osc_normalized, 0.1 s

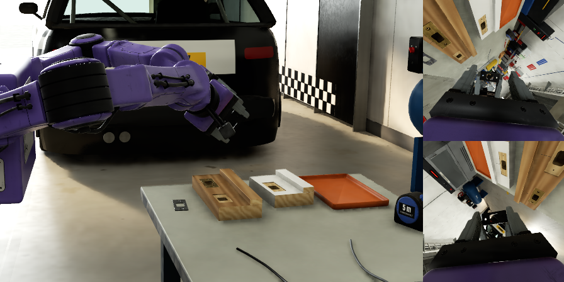R 546 -50 1025, 56 66 -49, -63 -4 -78, 56. L 546 33 1032, 50 -74 -44, 64 -3 77, 71. Camera 267 -1461 1316, 16 96 -22, 99 -16 1

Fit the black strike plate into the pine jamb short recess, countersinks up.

[-0.011, -0.010, -0.030, -0.100, -0.032, 0.054, 0.03, -0.020, 0.069, 0.015, 0.070, -0.039, -0.032, -0.51]
